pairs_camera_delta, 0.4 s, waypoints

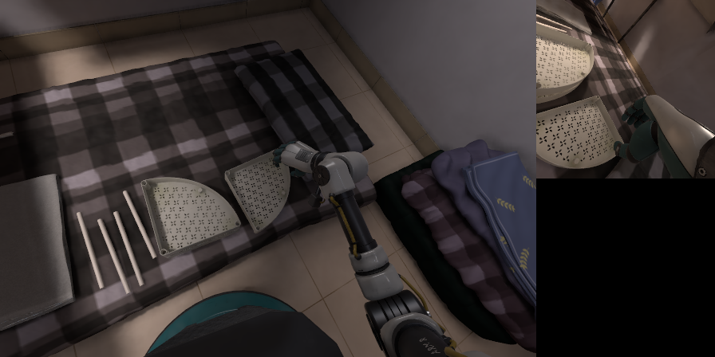R 54 -31 746, -17 20 96, -82 -57 -3, 40, tips 15 19 124, 21 75 125, 4 74 125, -13 75 122, -28 77 109. Base. Head -20 38. Camera 1012, 17 -39 -91

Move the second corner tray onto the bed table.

position x=-22 y=+145 z=+67 rotation rx=-1.4 ry=-13.2 rz=+2.7 grip=+1 thumb thumb_x=+0 thumb_y=+0 thumb_z=+0 index index_x=+0 index_y=+0 index_z=+0 middle middle_x=+1 middle_y=+0 middle_z=+0 | base forward=+0 left=+0 turn_left=+0.0
